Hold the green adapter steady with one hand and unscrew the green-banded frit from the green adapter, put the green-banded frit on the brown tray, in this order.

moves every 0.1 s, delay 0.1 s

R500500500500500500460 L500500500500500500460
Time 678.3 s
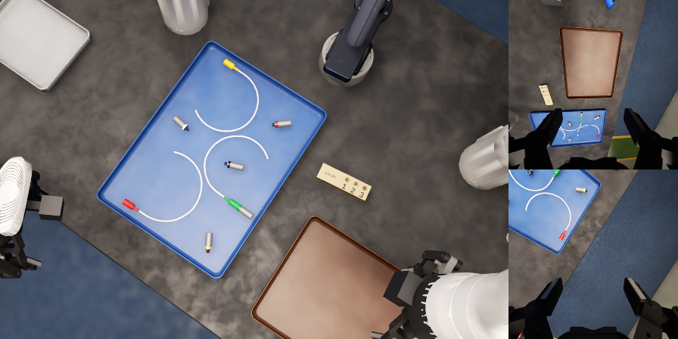C579 R424688258519596482498482402086e429576340 L546674234484599496450489414085e610564288

R504501501500501499460 L497501501502499502460
R510503504500502498460 L492504504504498505460
R516506506499504497500 L488508507507496508460
R521509508498506495462 L484510510509494511470
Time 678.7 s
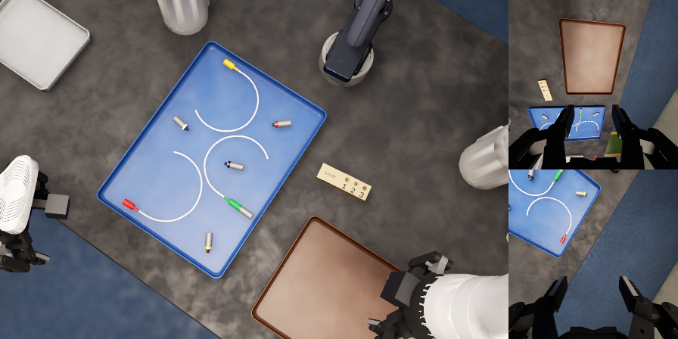C579 R427689259520596481496482402065e429576341 L544675235479598500452490413045e610564287

R526510510499507493500 L482511511511494513500
R529511512499507493500 L480511512512494514500
R531512512499508493500 L480512511513494514500
R531513512499508492500 L480512511513494513500
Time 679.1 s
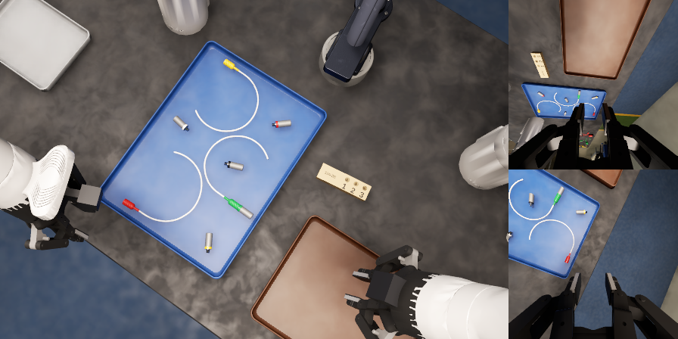C579 R438694264527593477483481403037e431574344 L536680240461591513462497408026e609564281

R530513512499508492500 L481512511514494513500
R530514512499507492500 L482512510514495513500
R530514512499507492500 L483513510514495512500
R529515512499508492500 L482513511515495512500
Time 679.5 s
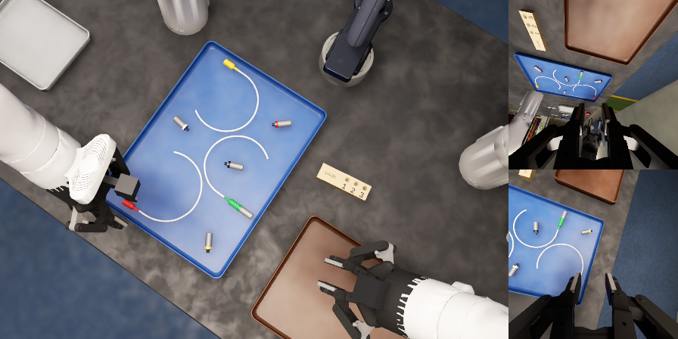C579 R452700269535590473470483406037e431573346 L527686244444578526469510405026e608567268

R529516511500507492500 L482513511515495512500
R529517511500507491500 L483514510515496512500
R528517511500507491500 L483514510515497511500
R529517512500507491500 L483515510516497511500
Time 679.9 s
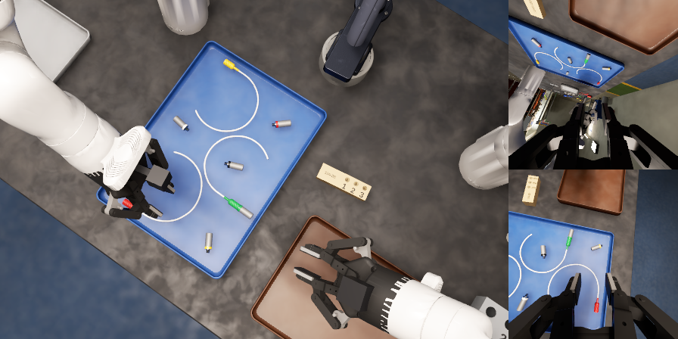C579 R465708274543585468458488410037e425576346 L519692249430560538472526407026e608575247

R528518511500507492500 L484515510516497511500
R527519510500507492500 L485515509516498511500
R524519510500506492500 L485515510517498510500
R521517509501505492500 L486516508516498510500
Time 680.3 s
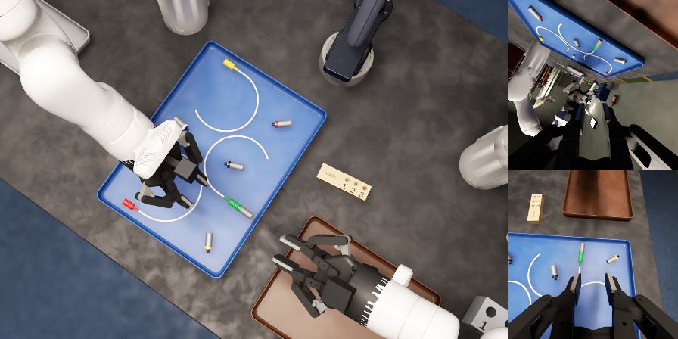C579 R477716279549580464447494415037e410586342 L512699253421538547470543415026e609594222

R517513506501504494500 L488514507513499508500
R512510504500503495500e465541493 L492511505510500506500
R507506503500502497500e475531497 L495506504507500504500
Re489514499
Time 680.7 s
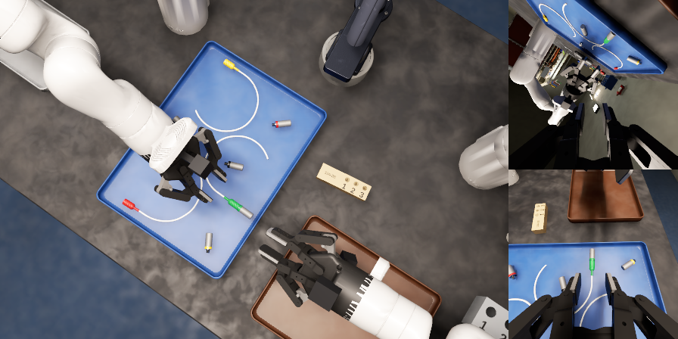C579 R483721281554576462442500418037e391604337 L508704256417520552465554424026e608616204

Re498503500
Re500500500
hold
R500500500500500500490
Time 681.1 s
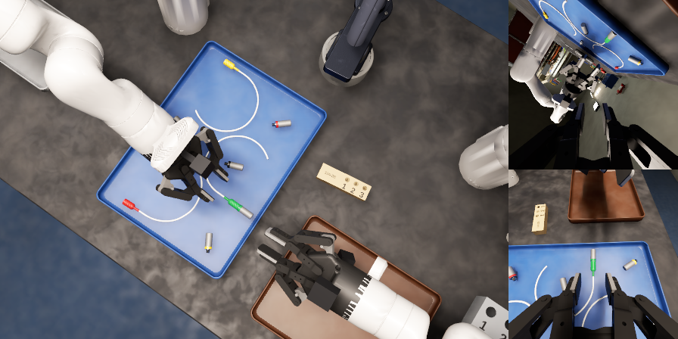C579 R484721282554576462442500418037e388608337 L507704256417519552465555424026e608620202

R503504498e497507494 L500500500505499497500
R507509495e493519485 L500500500513497492500
R511514492e491529477 L500500500517496489500
R513518491e492536472 L500500500519496488500
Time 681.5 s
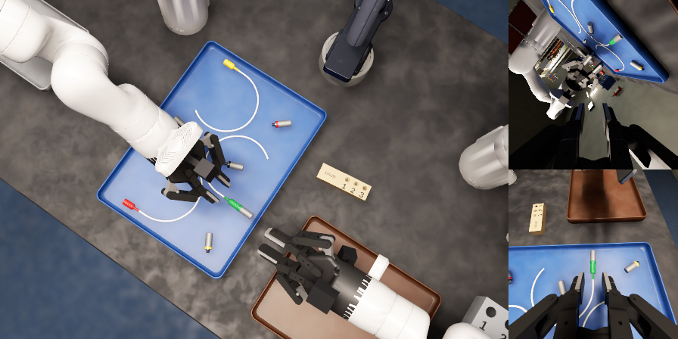C579 R486725279554575462442500418027e386615331 L507704256417519552474570433026e607619203

R513520491e493537473 L500500500519496488500
R510518493e495533477 L500500500518496488500
R506515495e496526484 L499499501519496488500
R504511497e497520490 L499500500519496488500
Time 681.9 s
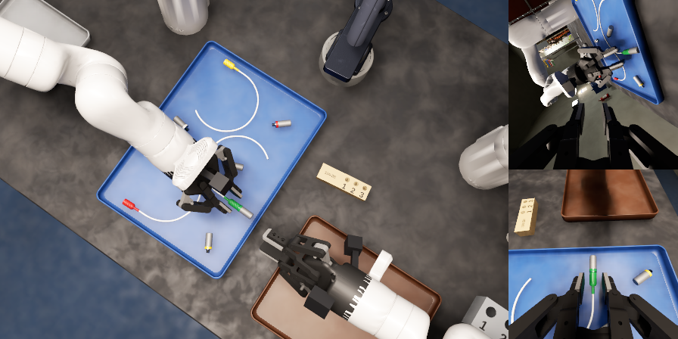C579 R491732277554575463443501418027e384627322 L507704256417519552490587453026e605618204

R502507498e498512494 L500501499513497491500
Re500504497 L500500500505498496500
hold
R500500501500500500473 L500499500500500500500
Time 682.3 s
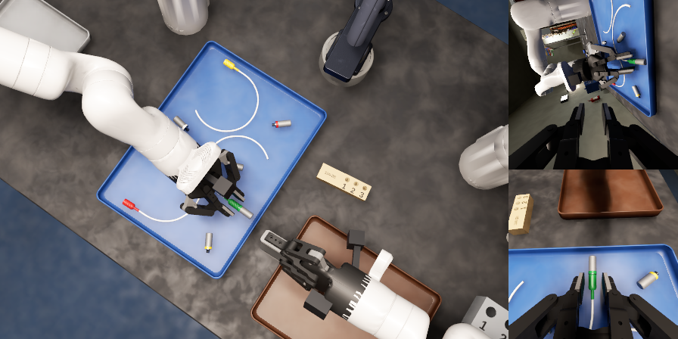C579 R492735276554575462442500418027e383633319 L507704256417519552501594467026e603617204

hold
R500500500 L500500500
hold
hold
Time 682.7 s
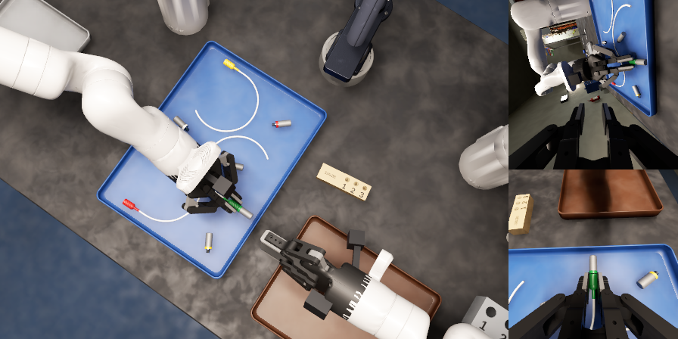C579 R492735276554576462442500418011e383633319 L507704256417519552501594467026e603616204

hold
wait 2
R500489500
R500476500499500499500
R499464498497499497500
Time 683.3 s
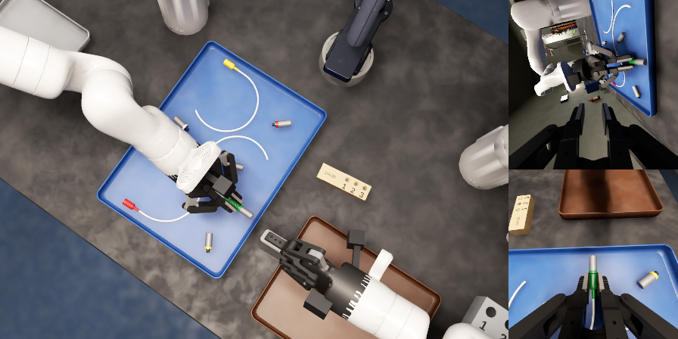C579 R492733276554575462442500418011e384631320 L507704256417519552501594467026e603616204

R498457496495497493500
R496458491495497492500
R493463487495497492500
R492470485496498493500
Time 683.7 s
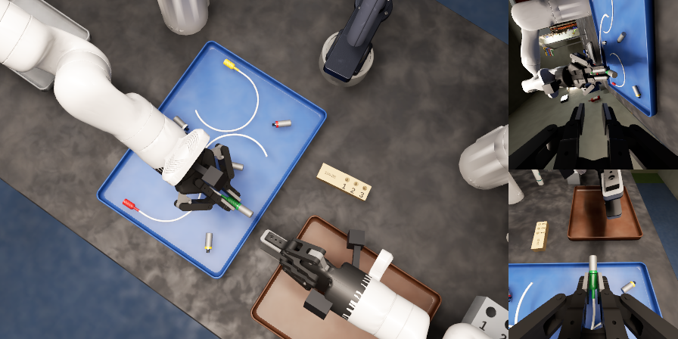C579 R491716274560569460444500417011e387612333 L507704256417519552501594467026e603616204

R491479484497498494500e506485513 L500500500
R494488488e504492506
Re501498502
R500499499499500499500e498502501
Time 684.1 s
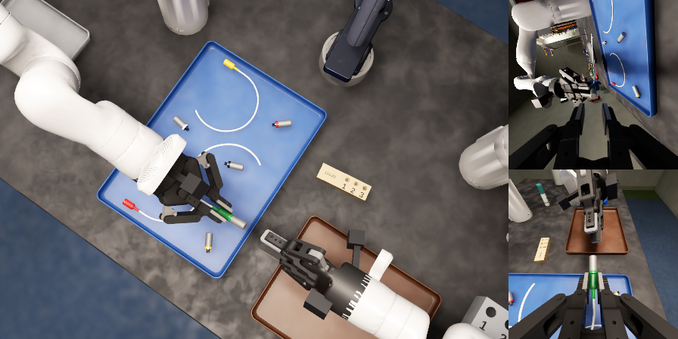C579 R488706268566562459447501415011e390604340 L507704256417519552501594467026e603616204

hold
hold
hold
L499500501500500500497
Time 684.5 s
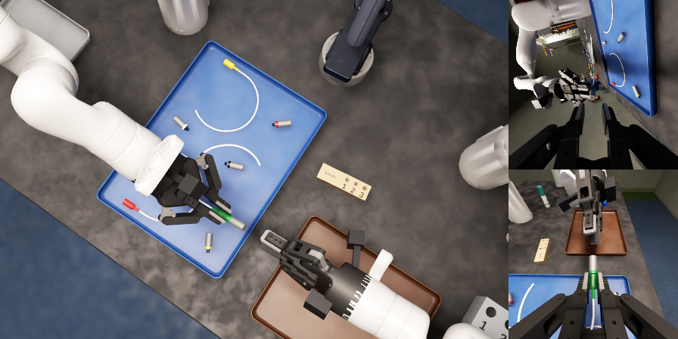C579 R488706268567561458447500415011e389605340 L507704256417519552501594467026e603616204

L492501505
L484503510
L481504513
L481504512500500500500
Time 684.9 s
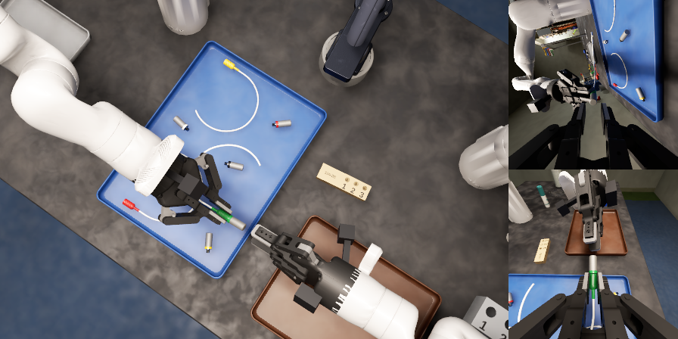C579 R488706268567561458447500415011e390605340 L503705258417519552501594467023e600618204

L483503511
L487503508
L494502504
L498500501
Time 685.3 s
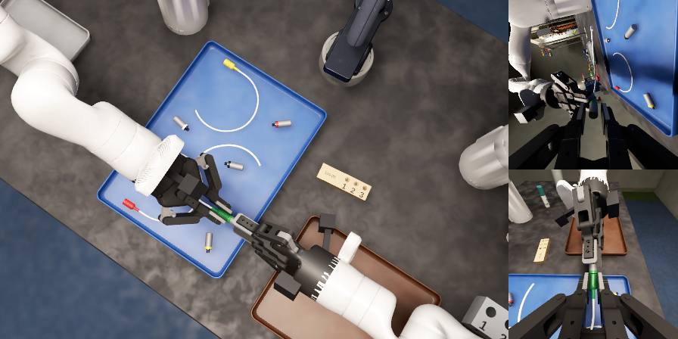C579 R488706268567561458447500415011e390605340 L496706263417519553501594467023e593621203

hold
hold
L500500500500500500477
hold
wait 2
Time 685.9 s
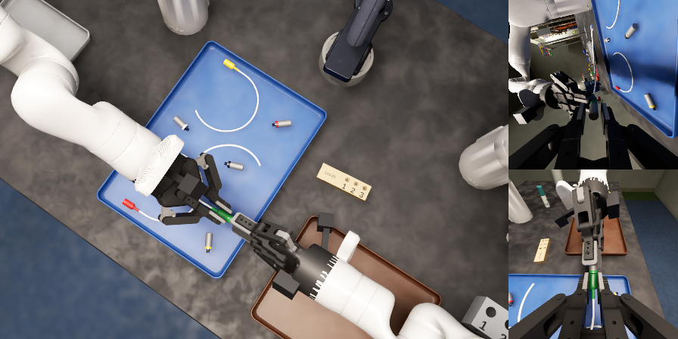C579 R488706268567561458447500415011e390605340 L496706263417519552501594467023e593621203

hold
hold
L500500500501500499500
L500500500509498494500
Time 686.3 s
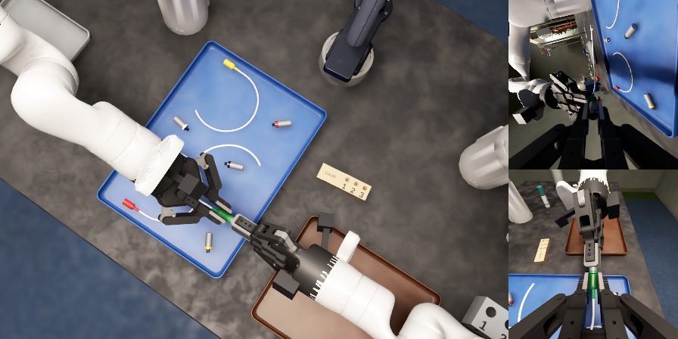C579 R488706268567561458447500415011e390605340 L496707263417519552501595467012e593621203

L500500500518496489500
L501500500521495487500
L501499500521495486500
L500499500522495486500
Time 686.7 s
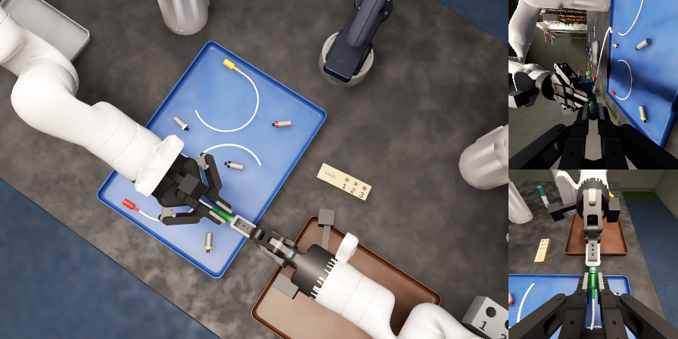C579 R488706268567561458447501415011e390604340 L496707263417519552518598493012e592621204

L500500500522495486500
L500500500521495486500
L501500500521495486500
L501500500521495486500
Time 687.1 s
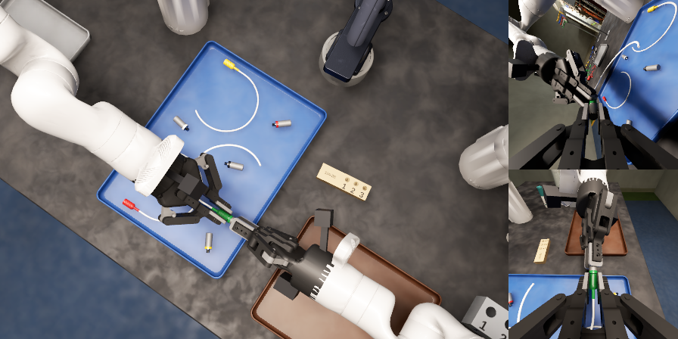C579 R488706268567561458447500415011e389605340 L496706263417519552540586531012e591620205

R500500500500500501500 L501500500521495487500
L501500500521496487500
L501500500521496486500
L500500500521495486500
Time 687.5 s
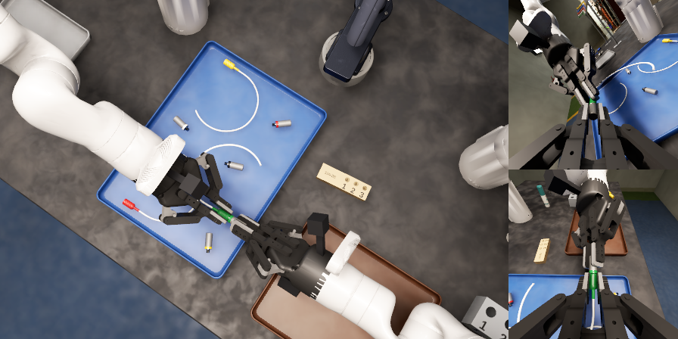C579 R488706268567562458447500415011e390604340 L496706263417519552550565557012e590620205

L500500500521495486500
L501500499521496486500
L501500499521496486500
L501500500521495486500
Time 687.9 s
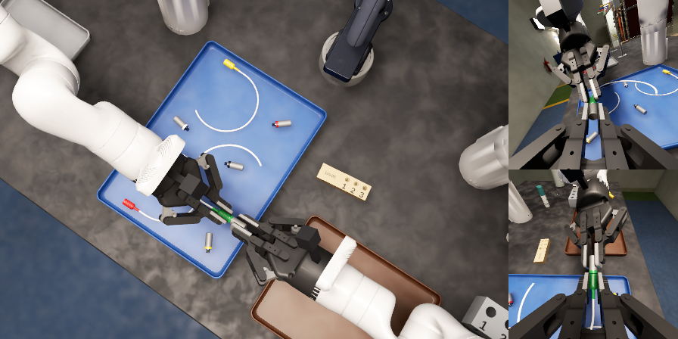C579 R488706268567561458447500415011e390605340 L496706262417519552556532577012e589619205

L501500500521495486500
L501500500521495486500
L501500500521496486500
L501500500521496486500
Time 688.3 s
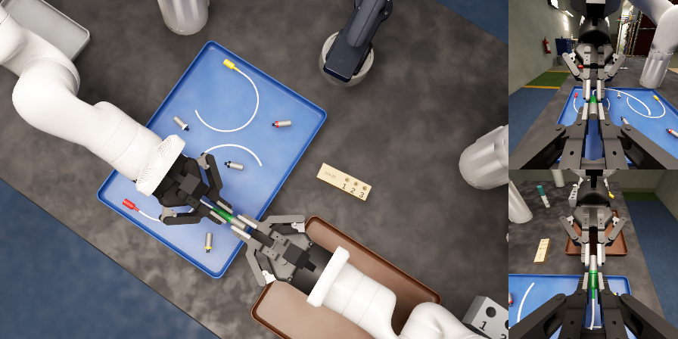C579 R488706268567561458447500415011e390605340 L496706263417519552552493585012e588618206

L501500499521496486500
L501500499521495486500
L501500499521495486500
L501500500521495486500
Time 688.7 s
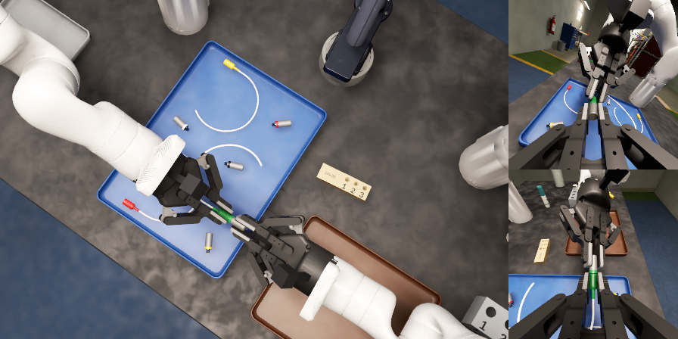C579 R488706268567561458447500415011e390605340 L496706262417519552540455580012e587618207

L501500500521496487500
L501500500521496487500
L501500500521496486500
L501500499522495486500
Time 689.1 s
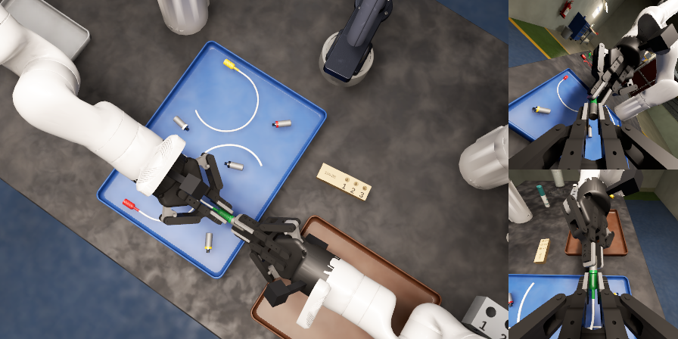C579 R488706268567561458447500415011e390605340 L496706262417519552522425562012e586617207

L501500499522495486500
L501500500521495487500
L501500499521496487500
L502500499521496486500
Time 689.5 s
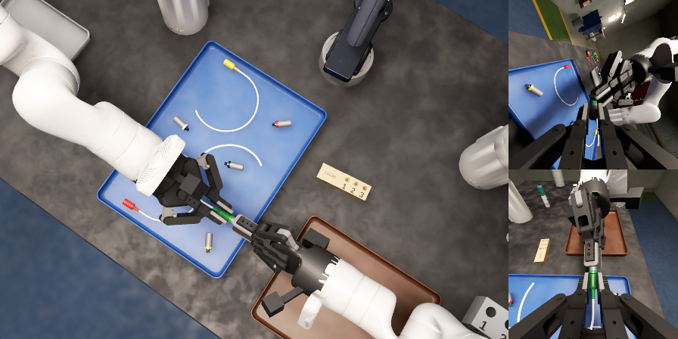C579 R488706268567561458447500415011e390605340 L496706262417519552500406535012e586617208

L502500499521495486500
L501500499521495487500
L501500499521495487500
L502500499521495486500
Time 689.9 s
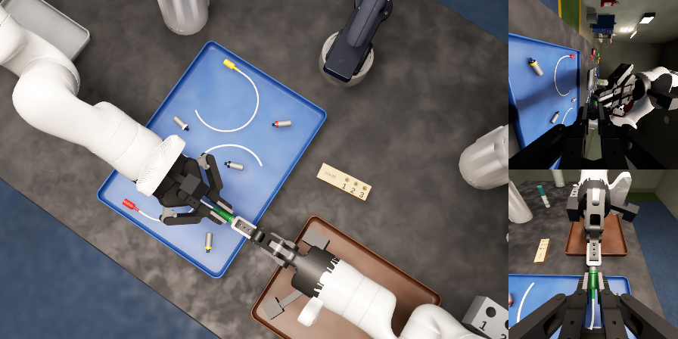C579 R488706268567561458447500415011e390605340 L496706262417519552476403498012e585616208

L502500499522495486500
L501500499521495487500
L501500500521495487500
L502500499521495486500
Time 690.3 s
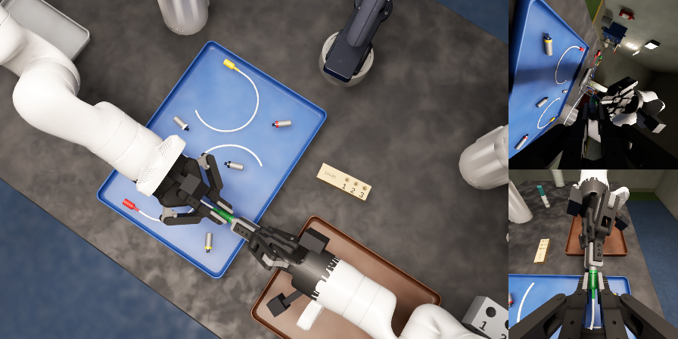C579 R488706268567561458447500415011e390605340 L496706262417519552460414469012e584616208

L502500499521495486500
L502500499521495486500
L502500499522495487500
L502500499522495487500
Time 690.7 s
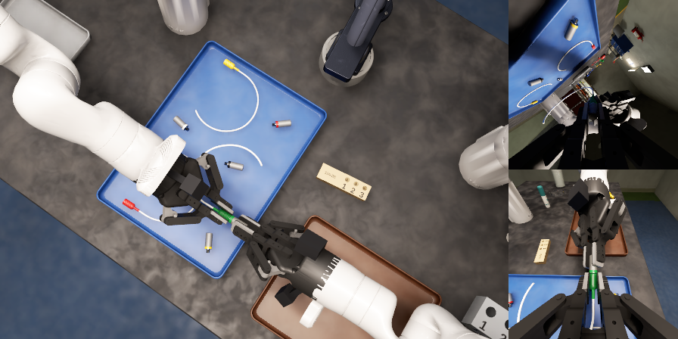C579 R488706268567561458447500415011e389605340 L497706262417519552447443437012e583616209

L501500499520496487500
L501500499512498492500
hold
L502500499500500500500
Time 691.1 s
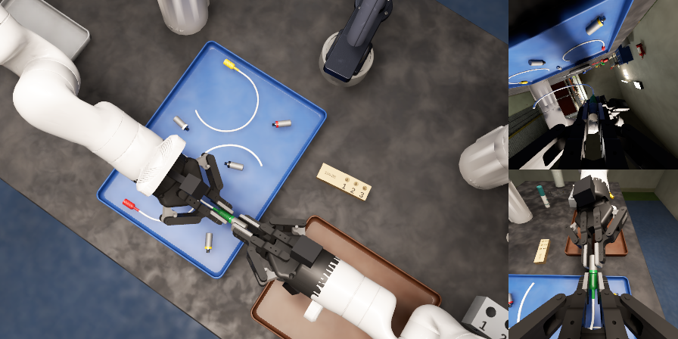C579 R488706268567561458447500415011e389605340 L496706262417519553444463426012e583616209

hold
L500500500500500500500
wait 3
L500500500500500500500
hold
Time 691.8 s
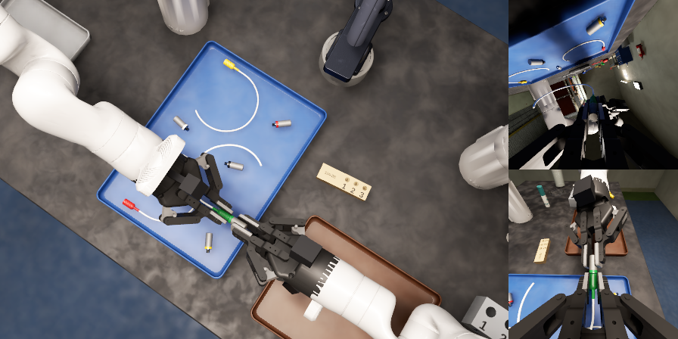C579 R488706268567561458447500415011e390605340 L496707262417519552444464425012e582616209

hold
hold
L501500500500500500510
hold
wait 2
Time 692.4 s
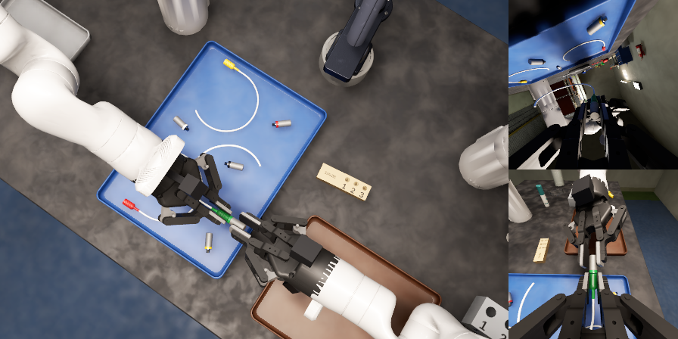C579 R488706268567562458447500415011e390604340 L496707263417519552444464425022e582616209

hold
L500499500494502504500e506501497
L501499499485504509500e509502496
L502501498481504512500e511503495
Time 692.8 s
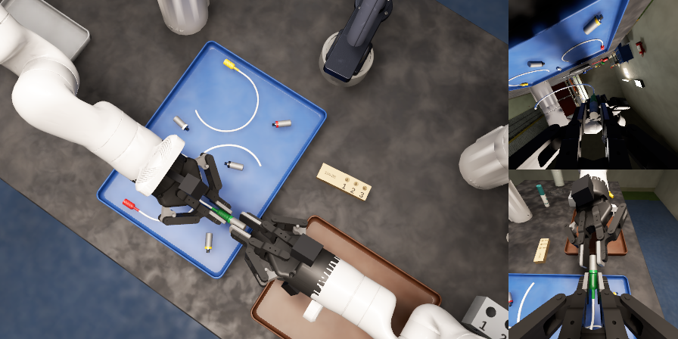C579 R488706268567562458447500415011e390604340 L497706262417519553445453431022e585616208

L501500500480505513500e510504495
L501500500479505513500
L500499500478505514500
L500500500479505514500
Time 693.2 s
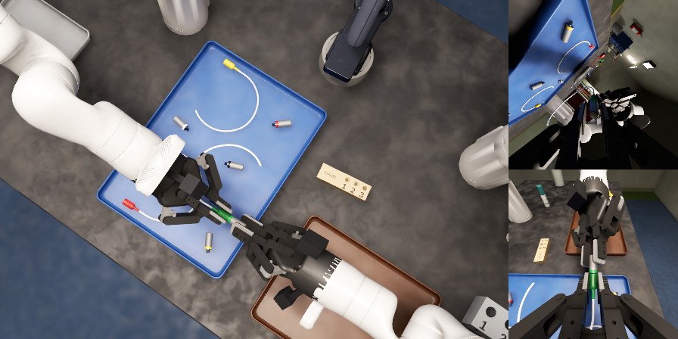C579 R488706268567562458447500415011e390604340 L497706262417519552452427452022e587618207

L500500500479505514500
L500500500479505513500
L500500500479505513500
L500500500479505514500
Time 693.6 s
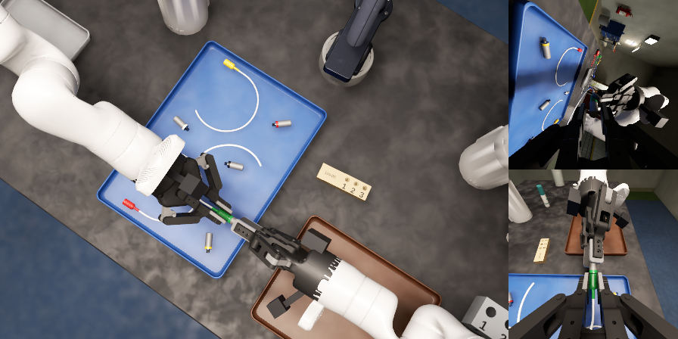C579 R488706268567562458447500415011e390604340 L497706262417519553467407483022e588618206

L500500500479505514500
L500500500479505513500
L500500500478505513500
L500500500478505514500
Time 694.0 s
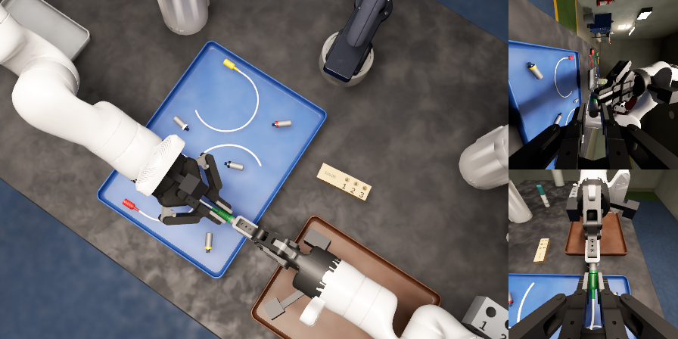C579 R488706268567562458447500415011e390604340 L497707262417519552488402517022e589618206

L500500501479505514500
L500500500479505513500
L500500500479505513500
L499500500479505514500
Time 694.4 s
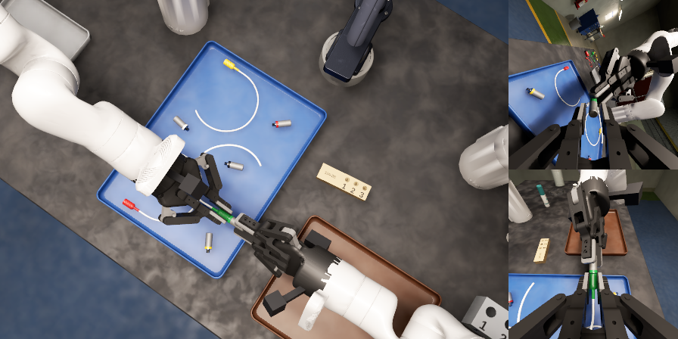C579 R488706268567562458447500415011e390604340 L497706262417519553513415552022e590618206

L500500500479505514500e505503497
L500500500479505513500e506501498
L500500500479505513500
L500500500479505514500
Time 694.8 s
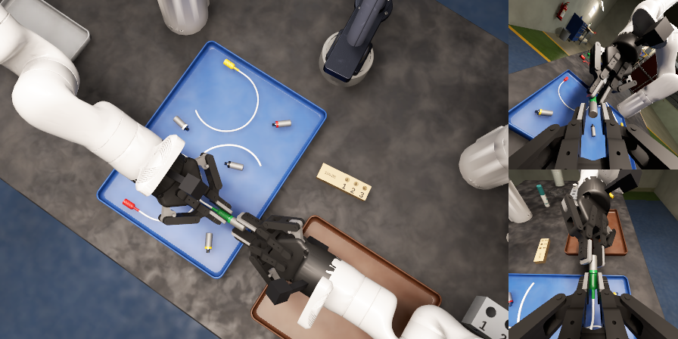C579 R488706268567562458447500415011e390604340 L497706262417519553531437571022e591619205

L500500500479505514500
L500500500479505513500
L500500500479504513500
L500499500479504514500
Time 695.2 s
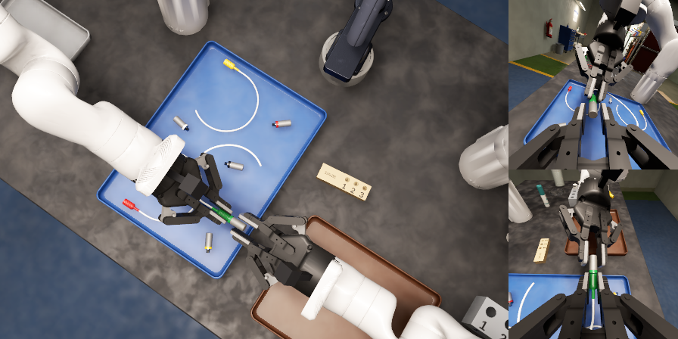C579 R488706268567562458447500415011e390604340 L497706262417519553547471584022e592620204

L500500501479505514500
L500500500479505513500
L500500499479505513500
L500500499478505514500
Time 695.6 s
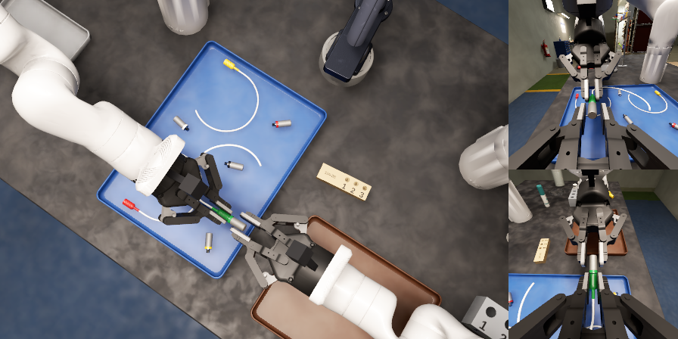C579 R488706268567562458447500415011e390604340 L497706262417519553555510583022e593621204

L500500500478505514500
L500500501479505514500
L500500500479505513500
L500500500479505513500
